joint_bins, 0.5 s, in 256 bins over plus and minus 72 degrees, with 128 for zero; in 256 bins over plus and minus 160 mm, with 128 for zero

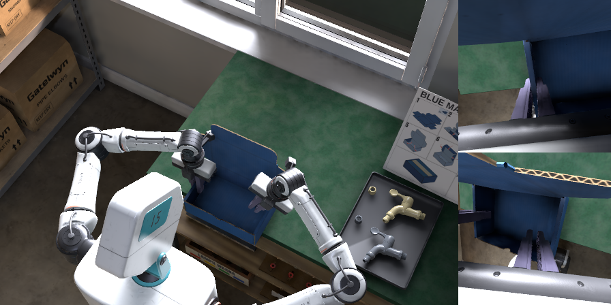R joints 96 43 -79 103 110 -83 61, 442 -90 842, -1 40 -92, 1 -92 -40, 10. L joints 91 32 -79 102 93 -101 72, 439 116 780, 0 0 -100, 2 -100 0, 10. Torso joints 150. Base. Camera -314 -509 2549, 44 29 -85, 50 -86 -3

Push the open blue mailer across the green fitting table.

137 118 120 123 120 108 133 52 128 128 128 128 128 128 128 9 128 128 128 128
